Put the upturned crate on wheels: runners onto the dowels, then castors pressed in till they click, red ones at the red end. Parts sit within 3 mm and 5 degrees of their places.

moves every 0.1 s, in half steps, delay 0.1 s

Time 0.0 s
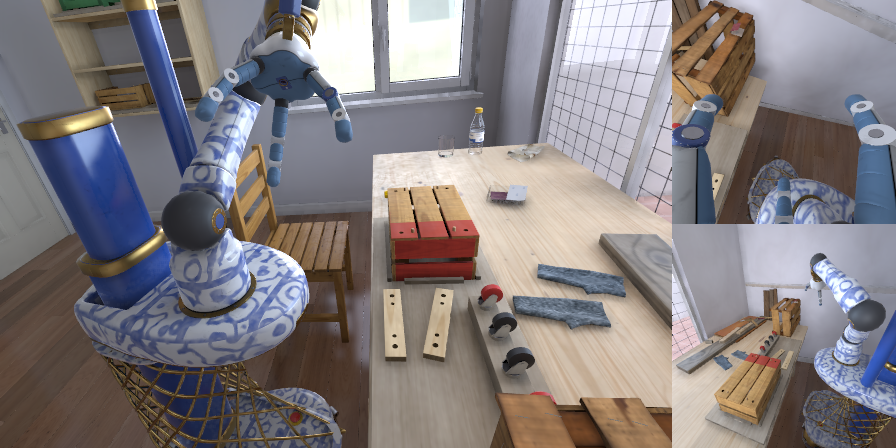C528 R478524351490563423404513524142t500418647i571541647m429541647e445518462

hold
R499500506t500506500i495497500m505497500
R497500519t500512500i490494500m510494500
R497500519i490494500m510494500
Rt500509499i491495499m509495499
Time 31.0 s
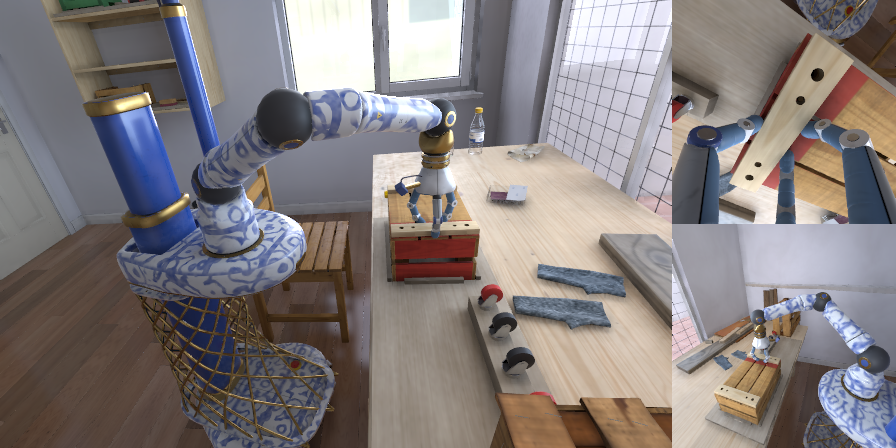C528 R544602436499600500510500600047t500463647i522518645m477518645e473526399

Rt500498500i503501500m497501500
Rt500498500i503501500m497501500
Rt500495500i510503501m490503501
Rt500497500m488503502
Rt500499500i508501501m487503502
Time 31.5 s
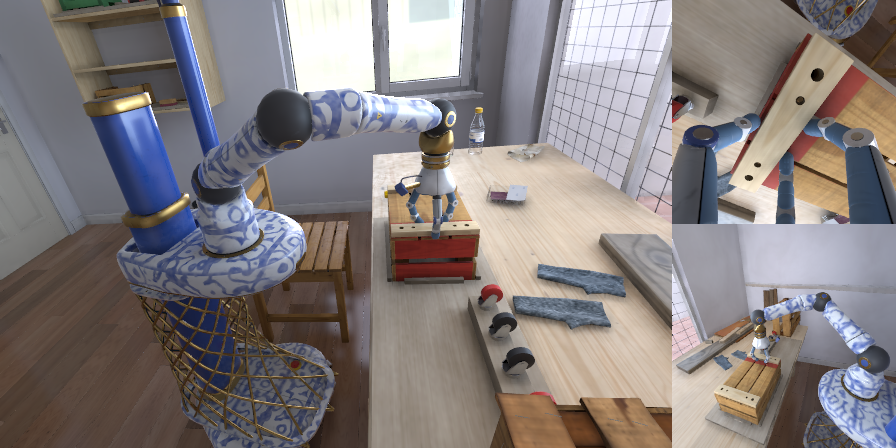C528 R544602436499600500510500600058t500459647i530520646m471519645e473526399

Ri505501501m489503502
R500488498498500500500t500499500i504501501m489503501
R501464496498498498500m490503501
R501454482495490495500m499500500
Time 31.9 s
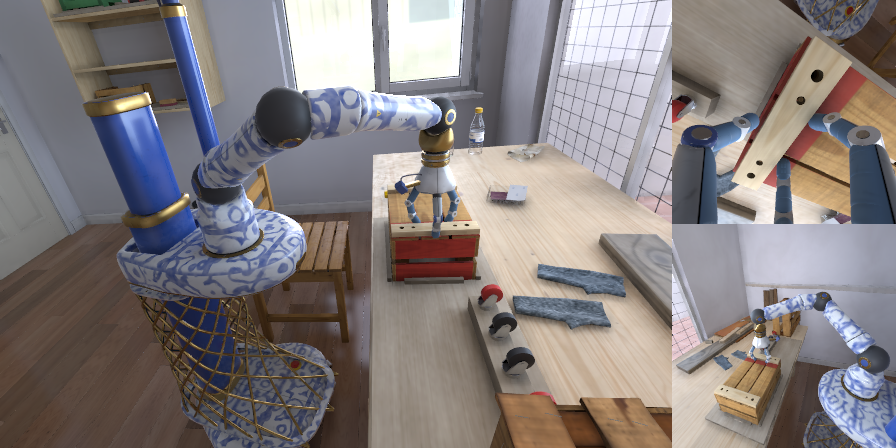C528 R544599435500600500509500600070t500459647i535521647m459522647e472524400

R500464453488480492500m504499500
R500482433486472488500t500505500i496497500m506498500
R502492431484470489500m510496500e465492474
R501500435484470489500t500505500i496497500m510495500e466498471
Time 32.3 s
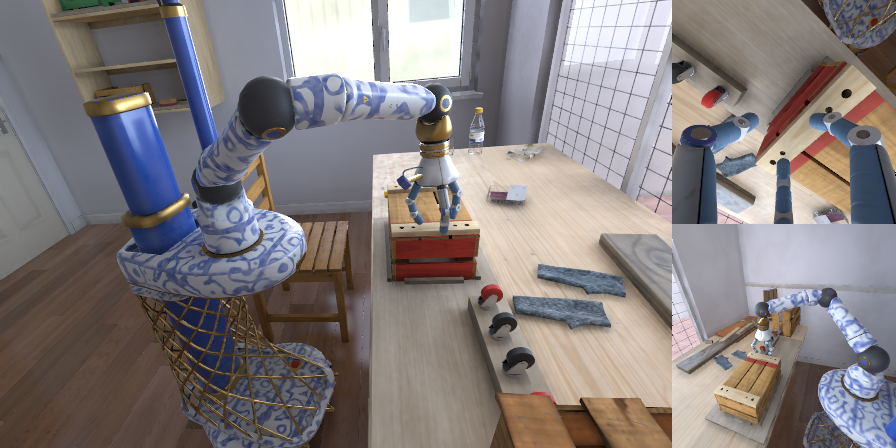C528 R545594423509599491491510599063t500462647i533519647m464521647e466521396

R501504439483470487500t500505500i495497500m505498500
R500506441485470486500t500501500i499499500
R500506443485470486500t500505499i494497499m505497499
R500508443483470487500t500502500i499499500m502498500
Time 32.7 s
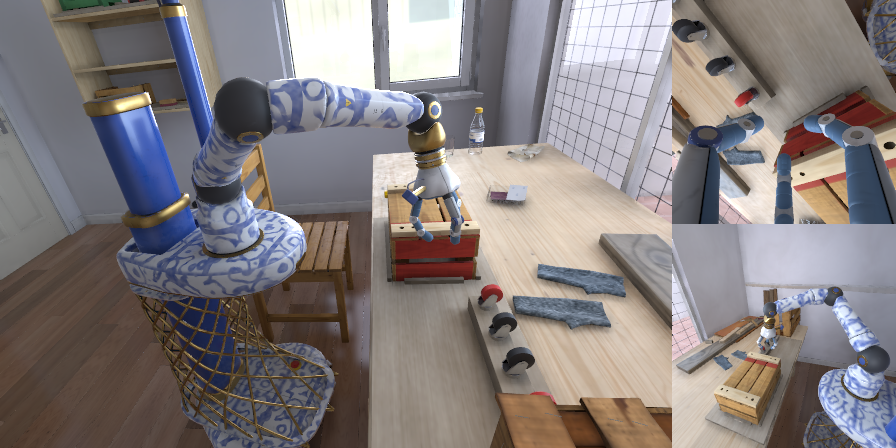C528 R545595410521596483471523593054t500466647i530517647m469518647e458520391

R500508443483470487500t500504499i496497499m505497499e461504472
R500508445483470487500t500499500i501500500m500500499
R498510445485470486500t500499500m500501500
R498510445485470486500m499501500
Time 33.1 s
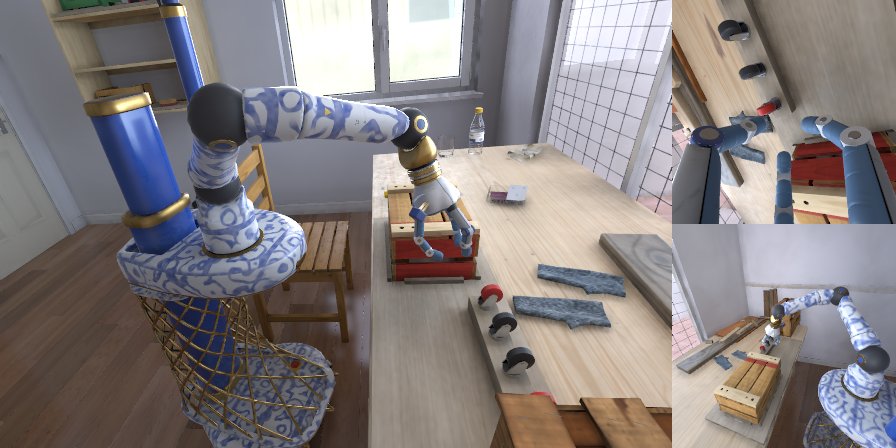C528 R546597397535591478454537581048t500467646i528516646m472516646e449521385

R499510447485470486500
R500510445483470487500e459516473
R500508445483470487500e456520471
R500508445485470486500e457520473
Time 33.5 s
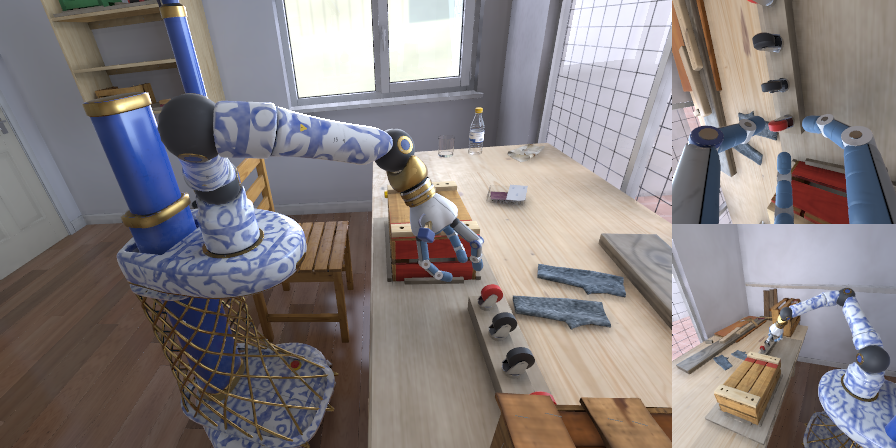C528 R546599385549584477442551564050t500467646i528516646m472517646e440524380

R498510445483470487500e457524473
R500512443483470487500
R502512443485470486500
R502514441485470486500
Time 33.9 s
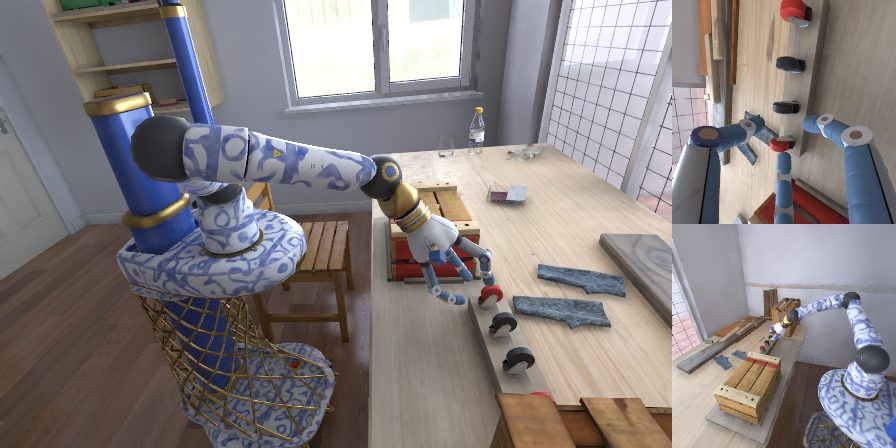C528 R547601373562576480435563543050t500467646i529516646m472517646e431529374

R503516437485470486500e465544474
R507520436485470486500
R508524433483470487500
R511528439485472486500
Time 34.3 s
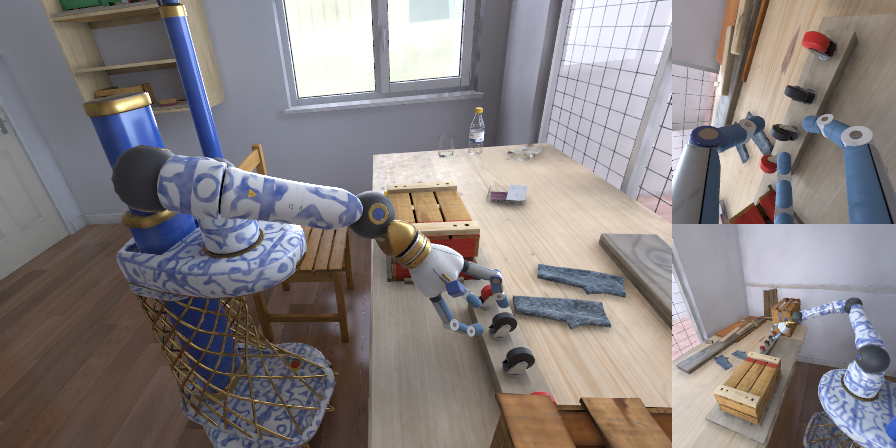C528 R548605360572568487435573520050t500467646i529516646m472517646e425539369

R517530448488476490500e492568479
R520530464491484494500e505560485
R517526483
R511518496
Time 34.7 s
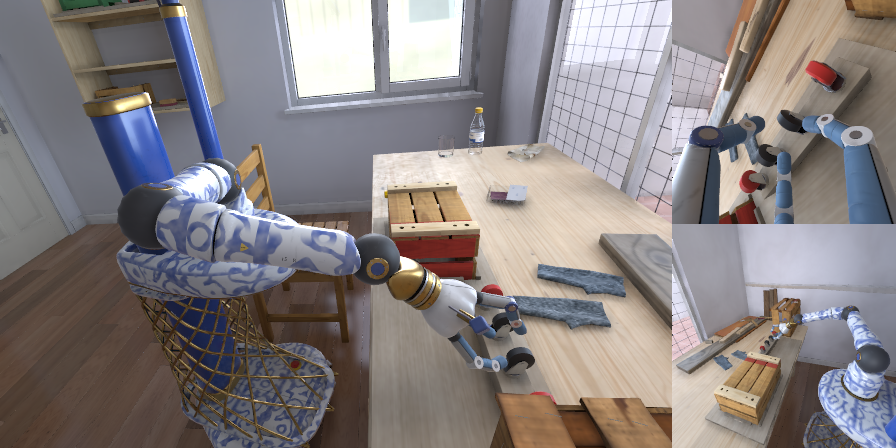C528 R552611352577563492437578508050t500467646i529516646m472517646e426550366

hold
R502502500500500500500
hold
hold
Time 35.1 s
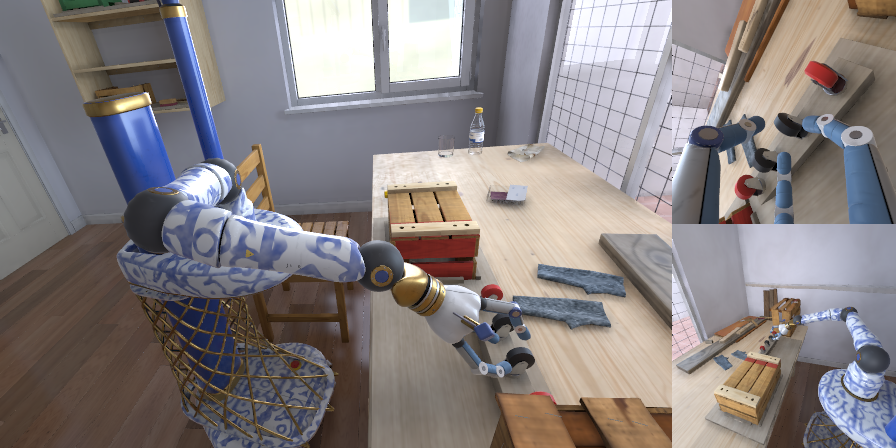C528 R553612351577563492437578508050t500467646i529516646m472517646e427551366

hold
R512508500t500504500i496498500m504498500
R524518498
R528522497t500504500m504498500
R522518498
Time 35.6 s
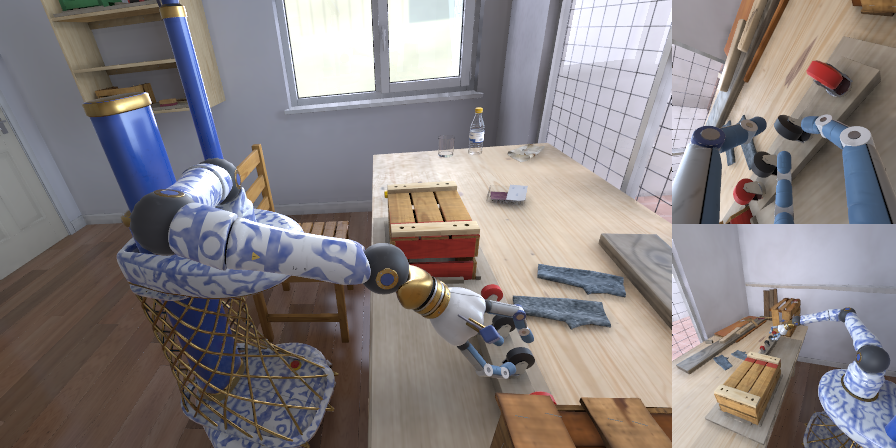C528 R556614351577563492437578508043t500470646i526515646m475515646e431553366

R516514499t500507498i491495497m509495497
R514508498t500501500i498499500m502499500
R508504499t500507498i491495497m509494497
Rt500498502i503502502m496502502
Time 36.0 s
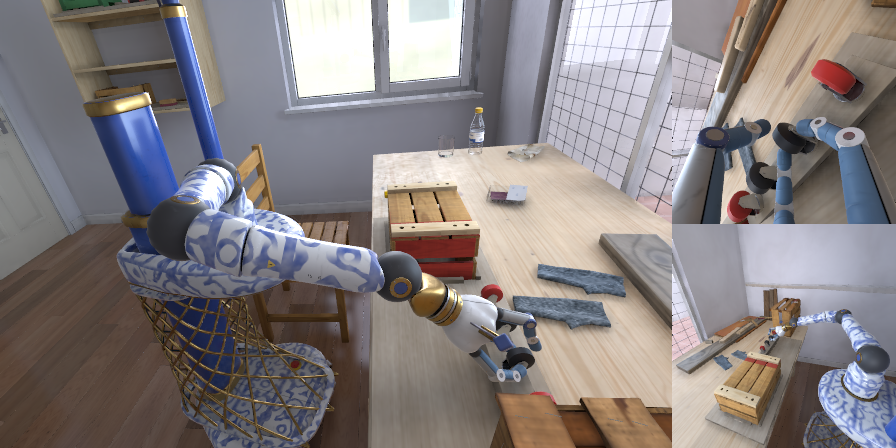C528 R560617351577563492437578508033t500474646i521512645m480512645e434555366

Rt500498501
Rt500499502i504502502m497502502
Rt500505500
hold
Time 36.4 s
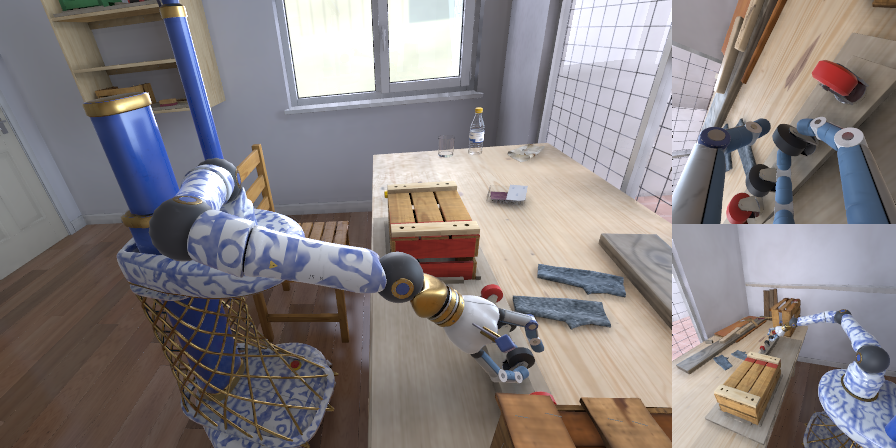C528 R560617351577563492437578508036t500474647i523513647m477513647e434555366

Rt500506500
Rt500505500
Rt500505500
Rt500501499i499500499m501499499
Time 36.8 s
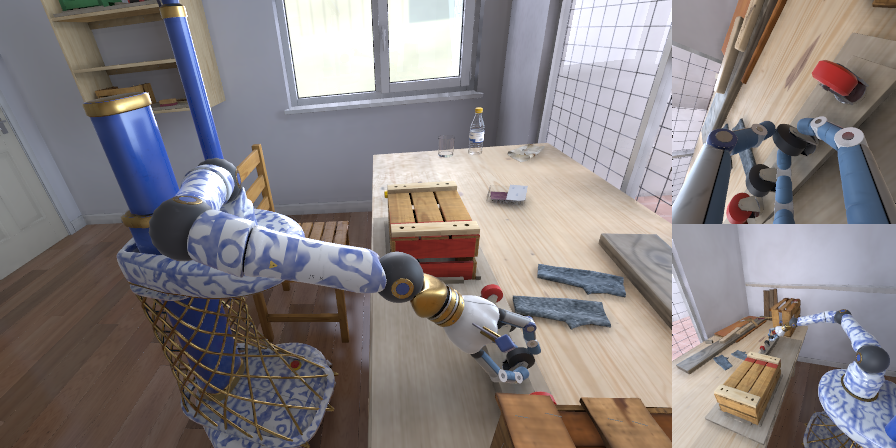C528 R560617351577563492437578508031t500481647i523513647m478513647e434555366

Rt500505497i493496497m507496497
Rt500510495i486492494m514492494
Rt500516492i480488490m520488489
Ri482490491m518490490
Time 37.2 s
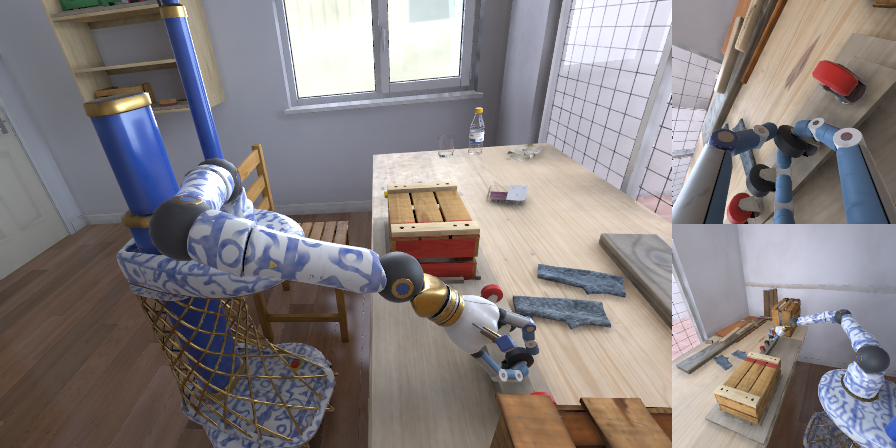C528 R560617351577563492438578508022t500484645i518510645m483510645e434555366

Rt500515492m518490490
hold
R498500500
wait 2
R500488500
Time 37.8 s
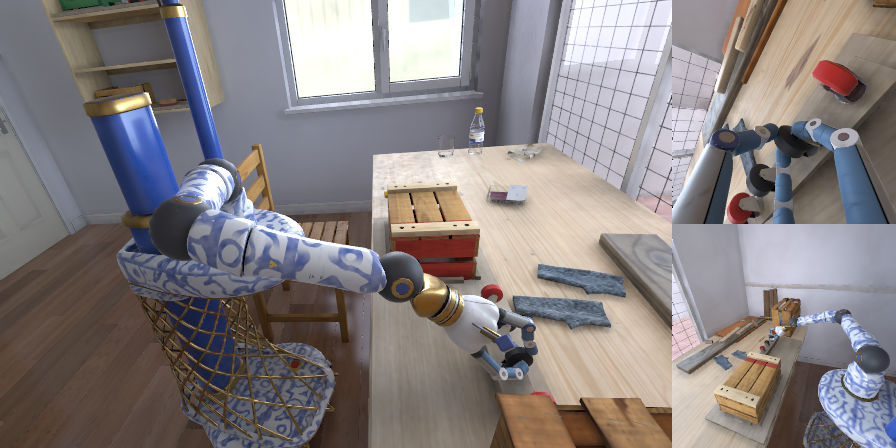C528 R560617351577563492438578508020t500485645i517509644m484509644e434555366

R500474500
R500454500
R500438500e490480502
R501416504e491470504
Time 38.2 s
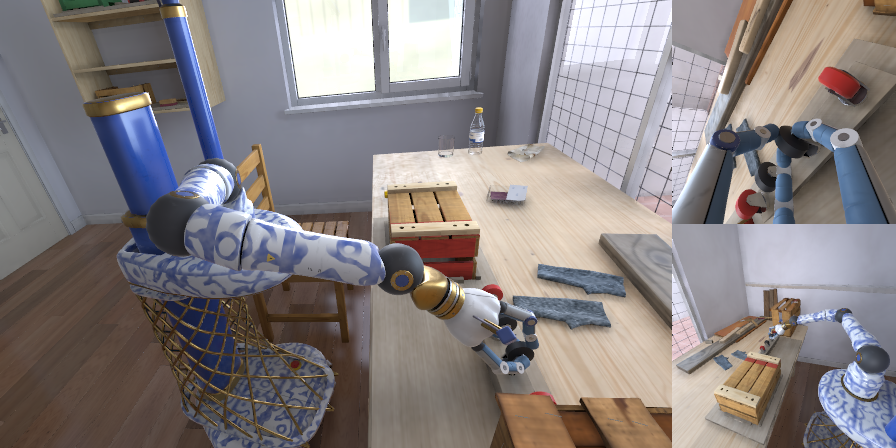C528 R560610351577563492437578508020t500485645i517509645m484509645e433551367

R500404512e491458508
R503410542500498500500
R507426572
R509446594500498500500
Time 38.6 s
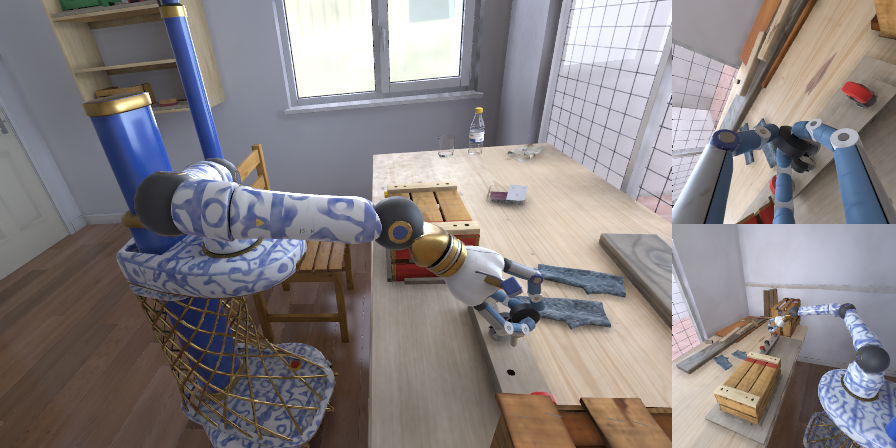C528 R560592357577563493437578507020t500485645i517509645m484509645e432540370

R508462604500496500500
R509472608e515444530
R509478606502496500500e519452529
R509480610e524456530
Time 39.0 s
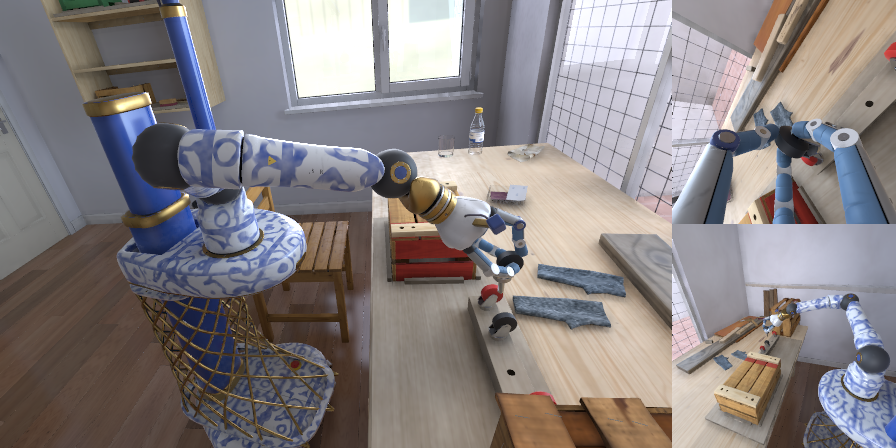C528 R562584379577563494437578506020t500485645i517509645m484509645e435526376

R507482608500496500500e526462532
R507484610e530468531
R509482610500496500500e534472531
R509482610e536476532
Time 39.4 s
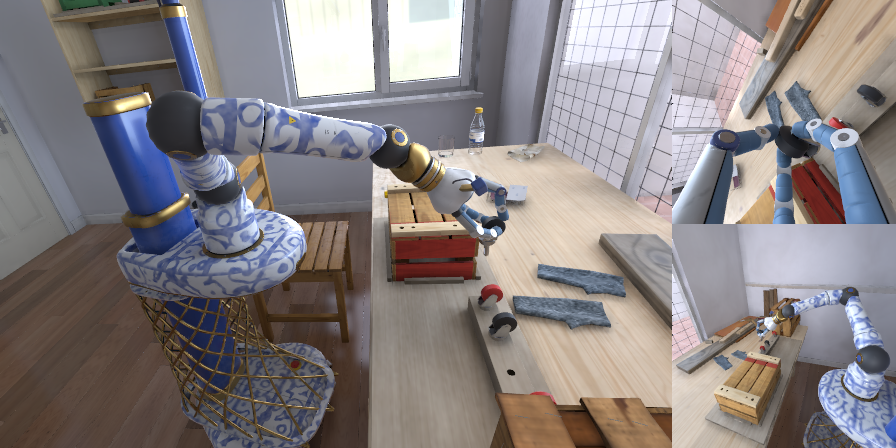C528 R564580403577563496437578505020t500485645i517509645m484509645e442519383

R507482608502496502500e538480532
R507482610502496502500e541482535
R509482608500496500500e545482539
R509482610500496500500t500514493i483491490m517489490e548484542
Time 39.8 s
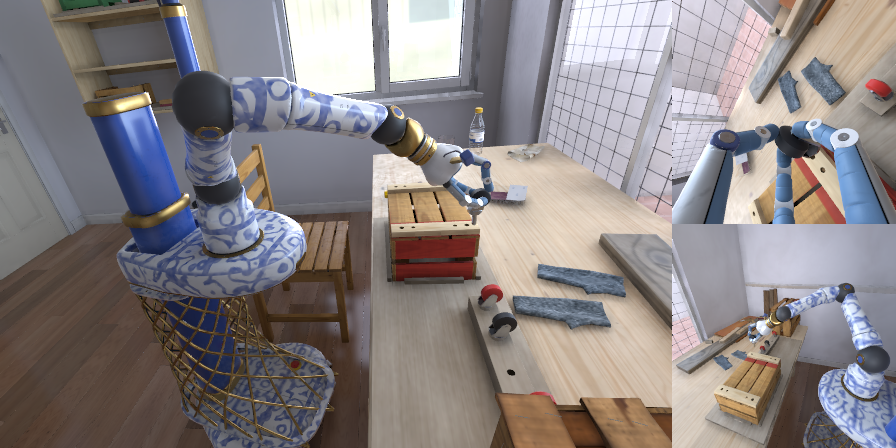C528 R566577426577564498436577504020t500485645i517509645m484509645e450515391

R509482610500496500500e549486546
R507482610e550488550
R507482608500498500500e548490552
R507482608500496500500e549492556
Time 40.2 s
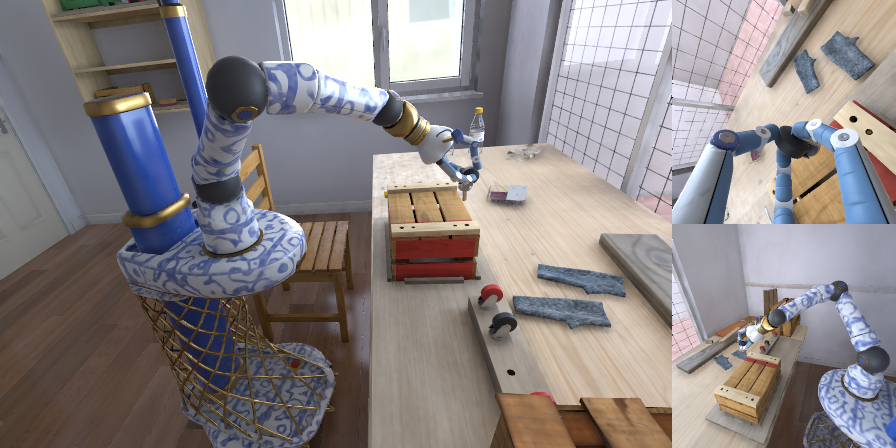C528 R568573450577564499436577502019t500485645i517510644m483509645e461512401

R509484610e549496558
R509486610500496500500e552500562
R507492608e550504564
R506504601e550510562
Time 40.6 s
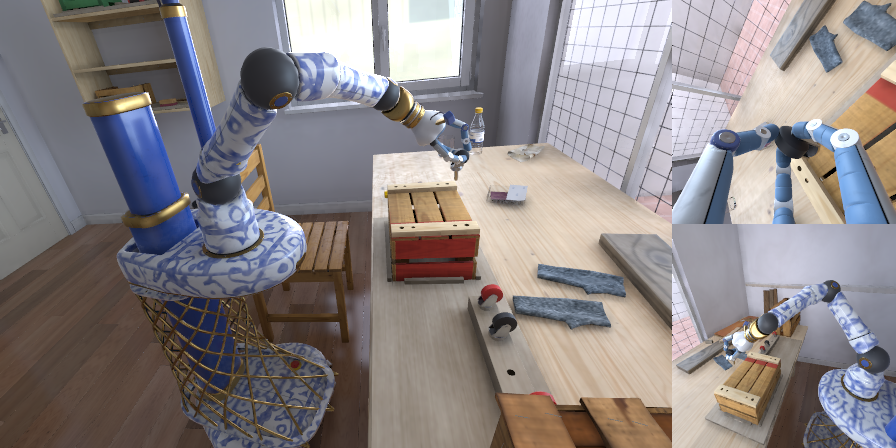C528 R570570474577564501436577500019t500485645i517510644m483509645e472512415

R506516592500498500500e547516559
R506530570e539520546
R504538546502498498500e530522529
R500538522e521520513
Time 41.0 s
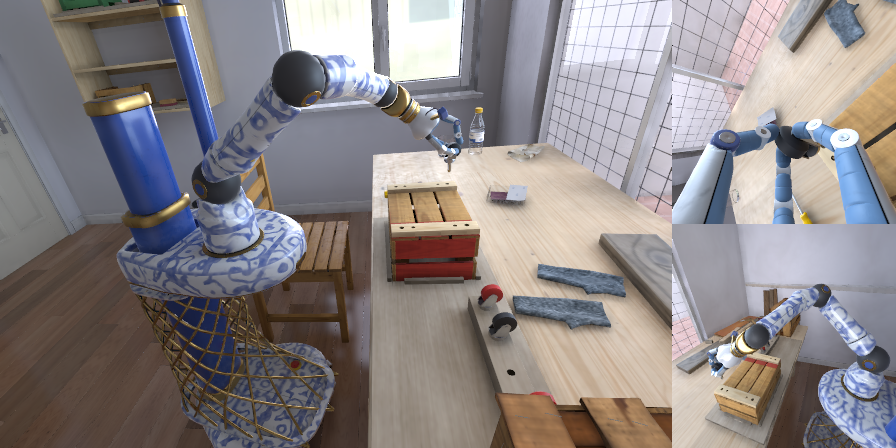C528 R571575491577564502436577500019t500485645i517510644m483509645e481516425

R497530509500498500500
R498518500
Ri483489490m518491490
hold
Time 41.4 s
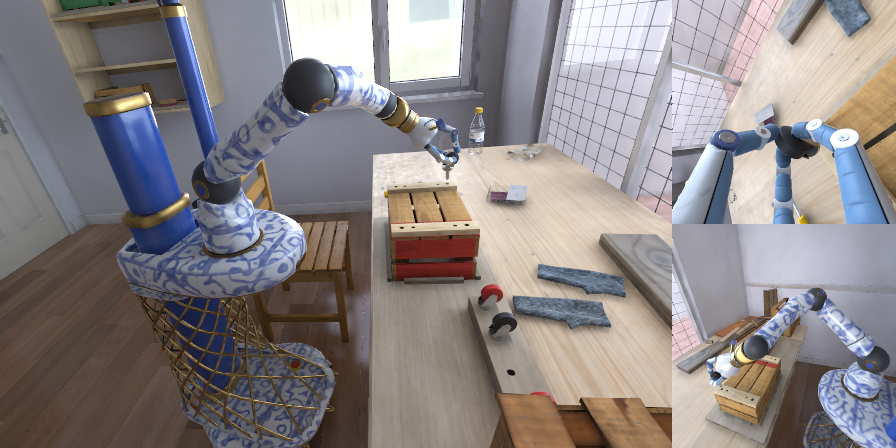C528 R571580493577564503436577499019t500485645i517510644m483509645e482518425

hold
hold
R504506501501502504500
R506514501501502508500
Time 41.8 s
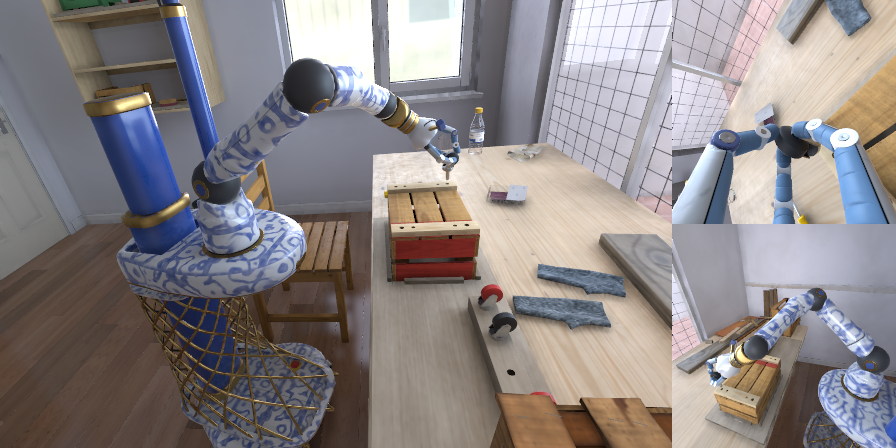C528 R571581493577564503436577499019t500485645i517509644m484509645e483518426

R504516501
R500512500
R500510500
R500510500
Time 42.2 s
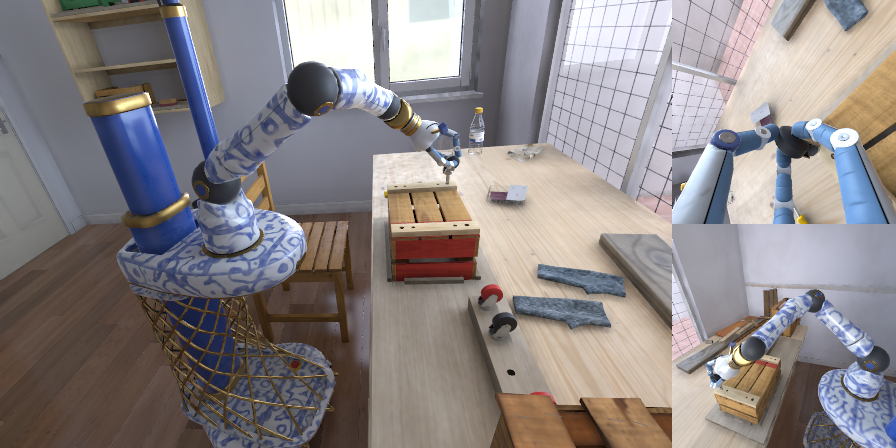C528 R572584494575567503433575500019t500486645i517509644m484509645e484519426

hold
hold
hold
hold
R500510498t500517491i478487486m522487486
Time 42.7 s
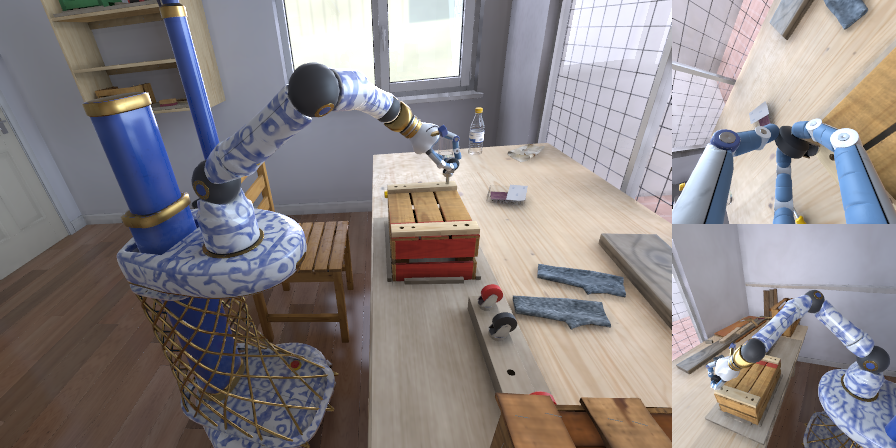C528 R572585494575567503433575500019t500486645i517509644m484509645e484520426

R500522500t500528482i466480472m534480472
R500526500t500533476i461478463m539477463
R498524500t500533475i461478462m539478462
R498522500e510514498
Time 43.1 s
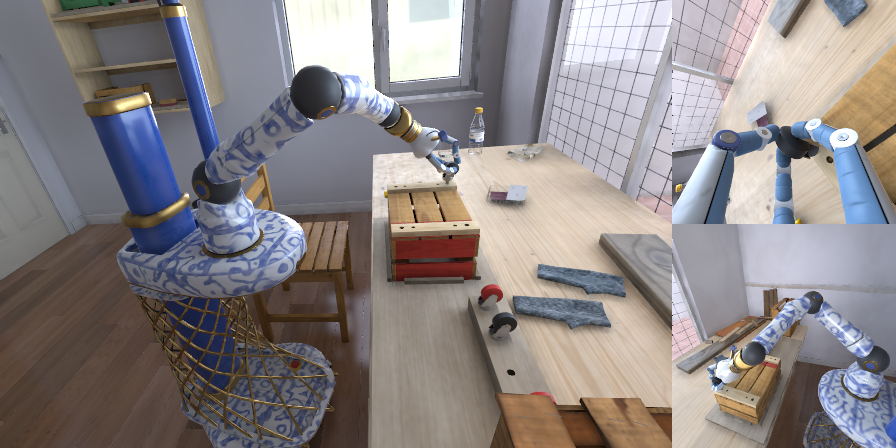C528 R572589493575567502433575500017t500487644i516509644m484509644e486521426

R498522500m539478462e510516498
R498522500i461478463m539478463e508512499
R498530500e508514501
R498532498
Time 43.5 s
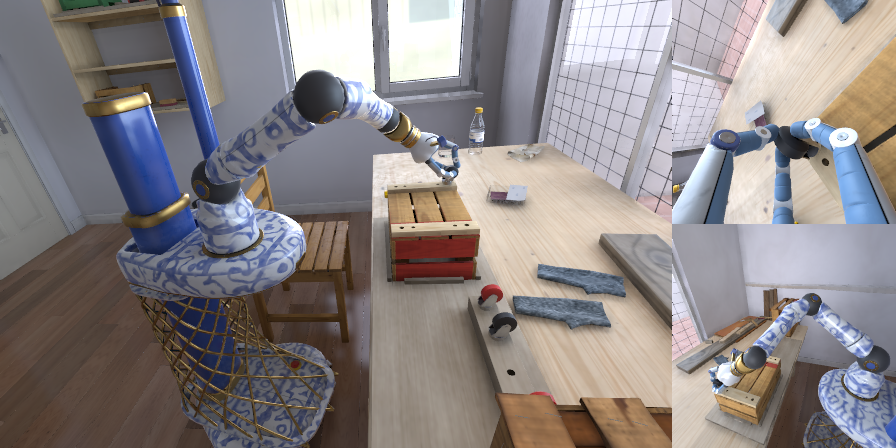C528 R572592494575566503434575500017t500485645i517506643m485506643e487523426

R500532498
R500532498499500504500t500537473i461483465
R500528500
R502516500
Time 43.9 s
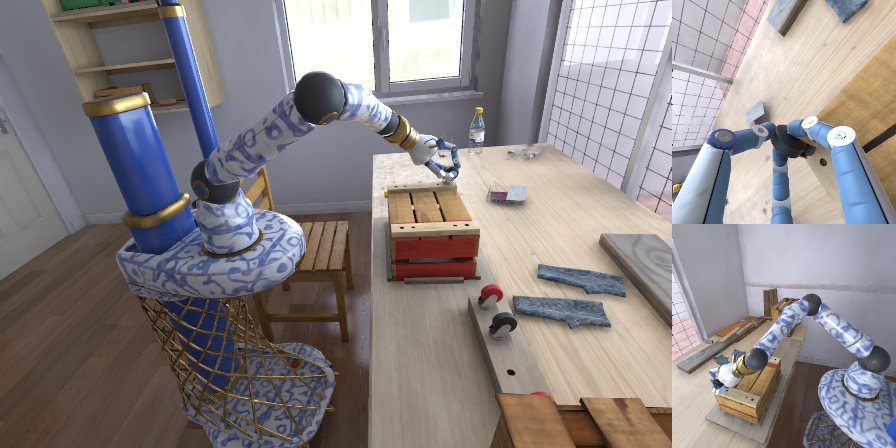C528 R572593494576565502435576500018t500481646i517503643m485503643e487524426

R504504499
R502496500
R502490500
Rt500535474i461481463m539481462
